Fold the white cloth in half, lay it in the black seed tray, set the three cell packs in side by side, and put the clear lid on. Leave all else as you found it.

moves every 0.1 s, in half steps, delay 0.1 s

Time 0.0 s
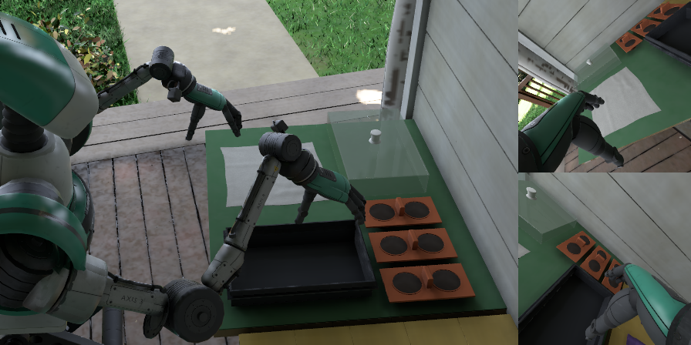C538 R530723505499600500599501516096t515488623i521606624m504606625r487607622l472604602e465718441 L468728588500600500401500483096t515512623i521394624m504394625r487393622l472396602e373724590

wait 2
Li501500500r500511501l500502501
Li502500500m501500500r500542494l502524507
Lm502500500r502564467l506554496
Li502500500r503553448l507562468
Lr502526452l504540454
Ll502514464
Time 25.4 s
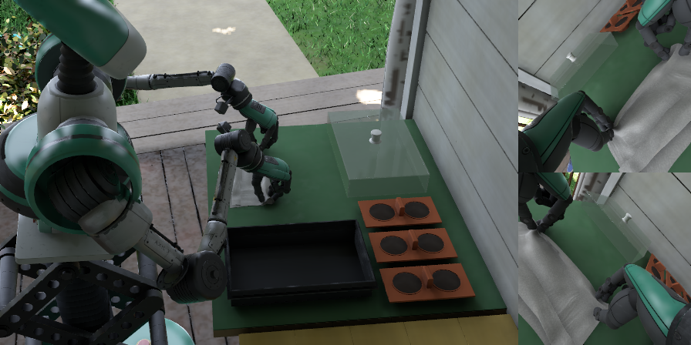C538 R504760566500600500592500540014t514519624i524547625m506549625r490540566l478539559e465736476 L498760616500600500402500520000t515470624i523457623m506455623r490460562l479460556e393722639

Rt502523495i497492496m499492495 Lt501482495i498504498r500500497l500500498
Rt502522495m499492496r500500497 Ll500500498
Rm499493497r500500497l501501497 Lr500499497l500499498
Lm501505497l500499498
Rr500500497 Lr500499498
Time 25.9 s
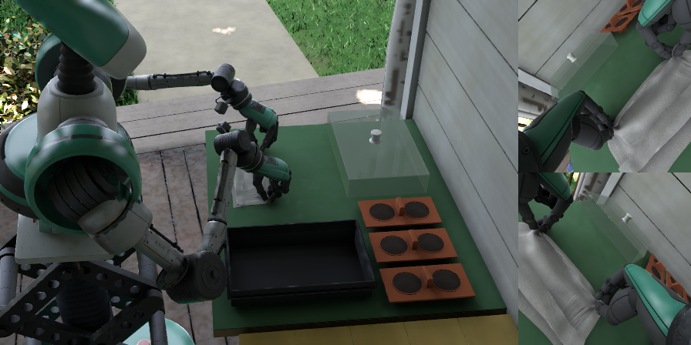C538 R503760566500600500592500540000t515529623i523543623m504544623r490540562l479540555e465736476 L498760616500600500402500520000t515469624i522456624m504457624r490460558l478460553e393722639

Rr500500497l500500498 Lr500499498l500499498
R503504500l500500498 L500504500
R503492500r500501497l500500498 L500492500r500499499l500499499
R498472499t501514496l500501498 L498474499i498506497r500498499
R494450498 L491452498
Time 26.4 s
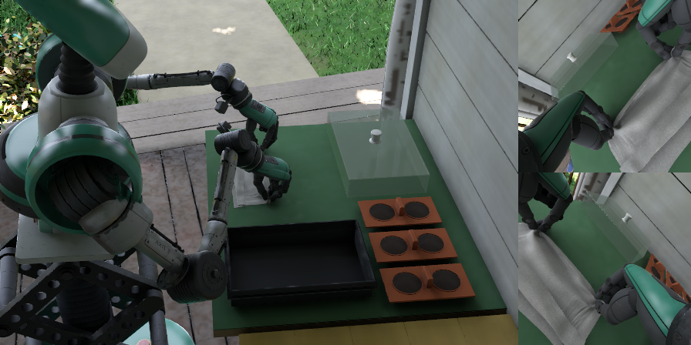C538 R504759566500600500592501540000t515531623i523544623m504544623r490540558l479540552e465736477 L498758616500600500402500520000t516468624i522455624m507456624r490458556l478458551e393721639

R490444496r500501499 L489444498
R490452499l500501499 L490452499
R494470500r500501499 L494470500
R497486500r499501499 L498488499
Rr499502499
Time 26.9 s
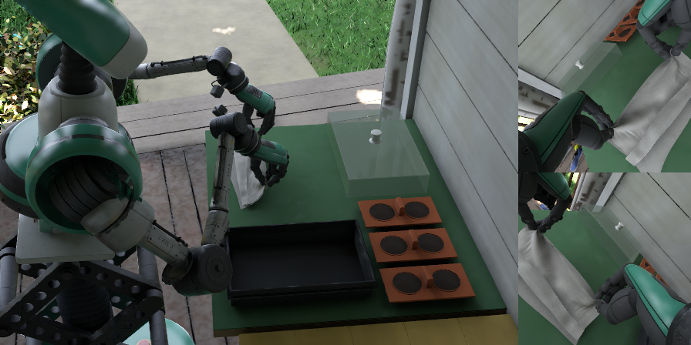C538 R502747566500600500592500540000t515531623i523544623m504544623r490542556l478542551e467734479 L496747616500600500402500520000t516468624i522455624m507456624r490457555l478458551e393718642

hold
hold
hold
R500476500e517484502 L500474500
R500448500e540464503 L500446500
R501420498e561440506 L500418500
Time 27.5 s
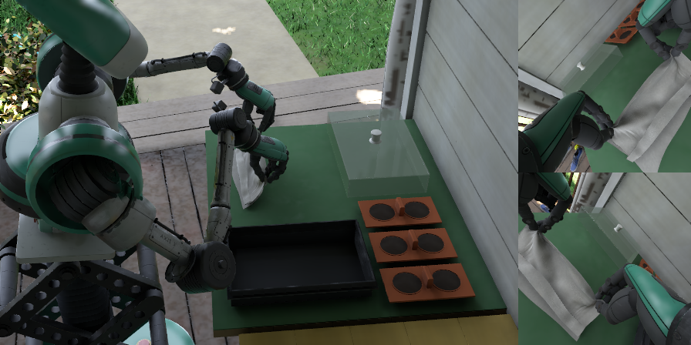C538 R502740566500600500592500540000t515531623i523544623m504544623r490543556l478542551e471731480 L496740616500600500402500520000t516468624i522455624m507456624r490457555l478458551e395716643

R500402497499500502500e571422507 L501402498
R498390487499504502500e568410504 L508390488500504500500
R491396474499512502500e559410496 L517396475500510500500
R482428450500524500500e546422474 L538430448499520502500
R475466428500534500500e543414442 L556466421499530502500
